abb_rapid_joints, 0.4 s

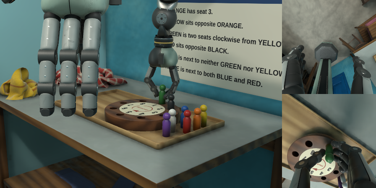R joints 94 32 111 73 68 9 -6, 343 -713 74, 1 0 -100, -98 18 -1, 18, tips 0 -18 144, 23 15 146, 0 18 147, -23 15 146. L joints 120 5 -112 97 -67 27 -88, 484 -30 253, 0 0 -100, 0 -100 0, 126, tips 0 76 145, 23 -74 147, 0 -74 147, -23 -74 147. Torso joints 741. Camera 404 419 359, 1 -97 -25, -100 -1 1
T_ROB_R: MoveAbsJ [94.0,31.6,111.5,73.3,68.1,9.3,-5.8], vmax, fine, tool0;
T_ROB_R: g_MoveTo 18.4;
T_ROB_R: Set_thumb [0.0,-17.9,144.3];
T_ROB_R: Set_index [23.0,14.6,146.0];
T_ROB_R: Set_middle [0.0,18.1,146.9];
T_ROB_R: Set_ring [-23.0,14.7,146.0];
T_ROB_L: MoveAbsJ [119.8,4.7,-111.7,97.3,-67.3,27.0,-87.6], vmax, fine, tool0;
T_ROB_L: g_MoveTo 126.1;
T_ROB_L: Set_thumb [0.0,75.7,144.9];
T_ROB_L: Set_index [23.0,-74.1,146.5];
T_ROB_L: Set_middle [0.0,-74.1,146.5];
T_ROB_L: Set_ring [-23.0,-74.1,146.5];
Set_torso [740.9];

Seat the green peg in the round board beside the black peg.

T_ROB_R: MoveAbsJ [92.3,32.0,113.2,72.2,67.1,8.5,-5.3], vmax, fine, tool0;
T_ROB_R: g_MoveTo 3.8;
T_ROB_R: Set_thumb [0.0,-15.6,143.7];
T_ROB_R: Set_index [23.0,14.5,146.0];
T_ROB_R: Set_middle [0.0,14.3,145.5];
T_ROB_R: Set_ring [-23.0,14.5,146.0];
